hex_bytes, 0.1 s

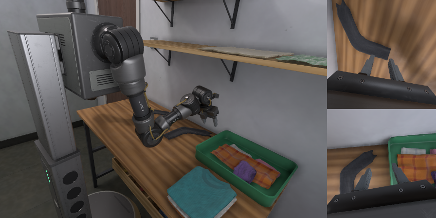R 281 450 842, 39 87 29, 73 -11 -67, 58. L -158 478 1126, 18 97 16, -72 24 -64, 40. Base. Camera 585, 2 41 91, 100 -5 0

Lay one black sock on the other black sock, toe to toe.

84B6E681E8307E27E47DC7FE80480E7F6801801A2F800800800
